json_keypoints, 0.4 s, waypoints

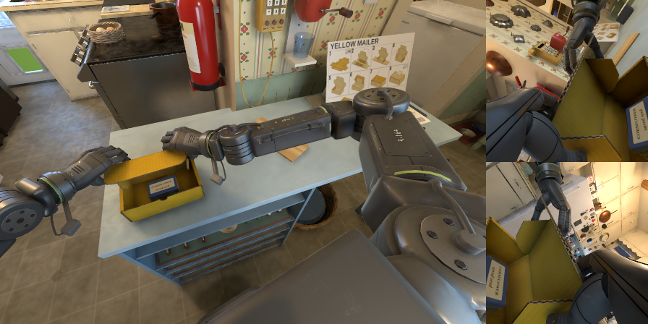R 535 -50 948, 55 21 -81, 46 73 50, 46, tips 12 10 104, 18 69 105, 3 68 105, -11 69 102, -23 70 92. L 550 101 949, 50 -32 -81, -31 80 -51, 46, tips 12 -10 104, 17 -68 105, 4 -68 105, -10 -69 102, -23 -70 91. Base. Head -28 50. Camera 141 -36 1345, 55 -30 -78, -47 -88 1
{"right": {"points": [468.8, -75.2, 1044.9, 520.0, -74.5, 931.4, 550.5, -25.9, 964.9], "thumb": [12.5, 9.6, 104.3], "index": [17.5, 69.0, 105.2], "middle": [3.3, 68.5, 105.0], "ring": [-10.6, 69.2, 102.0], "little": [-23.2, 70.3, 91.7]}, "left": {"points": [489.2, 138.4, 1045.2, 539.3, 126.9, 931.9, 559.8, 74.2, 965.3], "thumb": [12.2, -10.0, 104.2], "index": [17.4, -68.4, 105.3], "middle": [3.6, -68.1, 105.4], "ring": [-10.0, -68.7, 101.8], "little": [-22.7, -70.2, 91.3]}, "base": [0.0, 0.0, 0.000], "head": [-0.490, 0.874]}

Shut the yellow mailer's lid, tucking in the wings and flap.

{"right": {"points": [417.7, -70.1, 992.8, 505.4, -66.2, 907.1, 518.9, -27.9, 937.9], "thumb": [13.9, 13.8, 104.3], "index": [18.3, 67.1, 105.2], "ring": [-10.6, 69.3, 102.0], "little": [-23.6, 70.1, 91.3]}, "left": {"points": [437.7, 143.5, 993.6, 522.5, 127.2, 904.6, 530.0, 78.1, 942.8], "thumb": [14.2, -13.2, 105.2], "index": [17.5, -68.4, 105.8], "middle": [3.6, -67.6, 104.9], "ring": [-10.0, -69.3, 101.8], "little": [-22.8, -70.2, 91.3]}, "base": [-0.1, 0.0, 0.000]}
